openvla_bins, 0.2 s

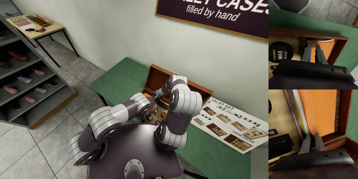R 199 87 949, -27 37 89, -75 -66 4, 18. L 72 225 853, -26 36 89, -75 -66 5, 18. Base. Head -8 55. Camera 1672, 0 -57 -82

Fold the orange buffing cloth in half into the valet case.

128 128 128 129 128 129 66 128 128 128 128 128 128 49 128 128 128 128 128
